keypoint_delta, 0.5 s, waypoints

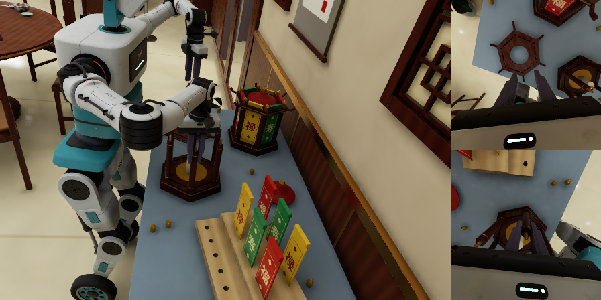R -9 656 861, 0 100 0, -97 0 -24, 21. L -64 561 1282, 0 100 0, 60 0 -80, 43. Base. Camera 834, 8 57 82, 99 -15 0

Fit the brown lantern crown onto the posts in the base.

R500494500514500503486500497 L502505501524500470475500531 B500500500
